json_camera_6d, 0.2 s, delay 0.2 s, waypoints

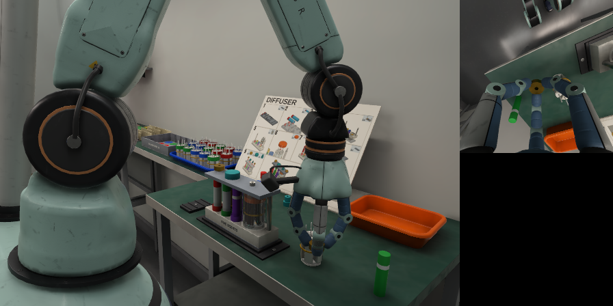R 146 149 546, 0 97 26, 26 -25 93, 20, tips 0 -18 146, 16 9 146, -15 9 146. Base. Camera 360, 0 -97 -25
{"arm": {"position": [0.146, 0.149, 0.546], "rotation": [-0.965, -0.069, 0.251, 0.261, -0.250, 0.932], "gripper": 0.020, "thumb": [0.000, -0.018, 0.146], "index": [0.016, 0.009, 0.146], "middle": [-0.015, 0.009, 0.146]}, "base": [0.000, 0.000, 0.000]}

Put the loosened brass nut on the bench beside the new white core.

{"arm": {"position": [0.163, 0.217, 0.532], "rotation": [-0.713, -0.175, 0.679, 0.701, -0.185, 0.688], "gripper": 0.006, "thumb": [0.000, -0.008, 0.142], "index": [0.003, 0.001, 0.139], "middle": [-0.004, 0.004, 0.141]}, "base": [-0.001, 0.000, 0.000]}
